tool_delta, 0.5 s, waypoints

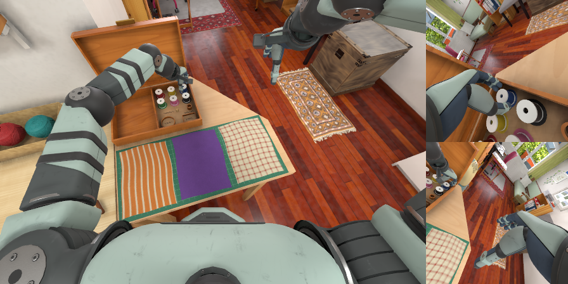R 145 296 370, 0 100 0, 0 0 100, 81, tips 13 -10 103, 18 89 104, 3 90 105, -11 90 102. L -131 561 578, 0 100 0, -19 0 -98, 36, tips 12 -15 105, 20 -63 106, 6 -64 105, -9 -34 55. Base. Head 0 62. Camera 1363, 0 89 46, 100 0 0

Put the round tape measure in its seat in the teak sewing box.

R500500500500500500500 L500501465500500500499t500501500i500500500m499501500r501500499 B500500500
